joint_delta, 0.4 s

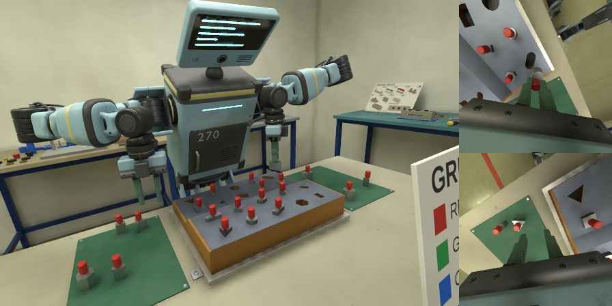R joints 127 77 -100 132 -87 89 -111, 365 -338 97, 1 0 -100, 26 97 0, 34. L joints 136 31 -105 130 -79 77 -39, 345 101 115, 1 1 -100, -72 69 0, 15. Torso joints 421. Base. Camera 965 -391 378, -86 43 -29, 47 88 -7

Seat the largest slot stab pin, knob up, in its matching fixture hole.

R472589492514463487487500 L484438493477480479654496 B500500500
